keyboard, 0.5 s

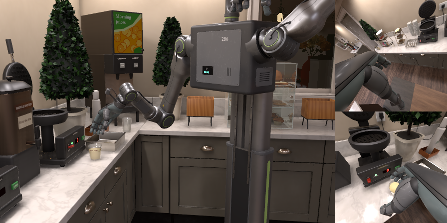R -346 385 1514, -33 85 -42, -61 14 78, 93, tips 18 0 148, 25 111 149, 5 111 149, -15 111 145, -33 113 127. L 227 -115 877, 0 100 0, 79 0 62, 114, tips 18 13 147, 25 -124 148, 5 -124 149, -15 -125 145, -33 -123 122. Camera 547, 0 19 98, 100 0 0

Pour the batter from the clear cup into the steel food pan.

R> d13 f32 w34 i1 e26 j9 x1
